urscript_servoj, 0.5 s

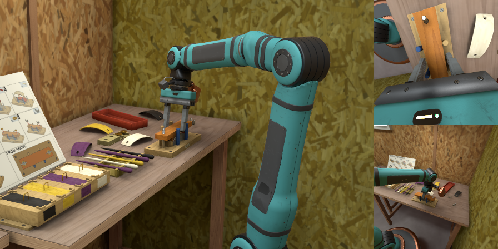R joints 49 -14 117 11 84 56, 368 -285 70, 6 21 -98, 96 -27 0, 52. Camera 78 1524 590, 13 -95 -27, -99 -14 3
servoj([0.8471, -0.2497, 2.0454, 0.1879, 1.4695, 0.9707])
rq_move(135)

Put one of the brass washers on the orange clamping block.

servoj([0.7452, -0.2330, 1.9372, 0.0480, 1.4703, 0.8916])
